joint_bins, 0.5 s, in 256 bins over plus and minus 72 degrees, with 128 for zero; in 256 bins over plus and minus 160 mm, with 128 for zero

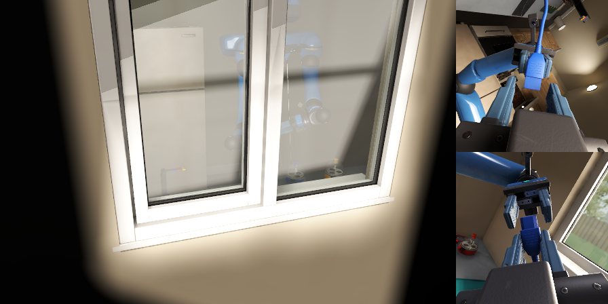R joints 37 3 99 105 -84 -120, 517 -277 434, 61 74 28, 47 -62 63, 26. L joints -27 52 54 69 -102 60, 522 -240 467, -51 -77 -39, 47 -62 62, 47. Torso joints 816. Base. Camera 2072 -1176 1094, -85 36 -39, 39 92 0

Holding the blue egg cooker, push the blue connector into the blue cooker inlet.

128 128 128 128 128 128 0 136 128 131 127 120 120 153 128 128 128 128
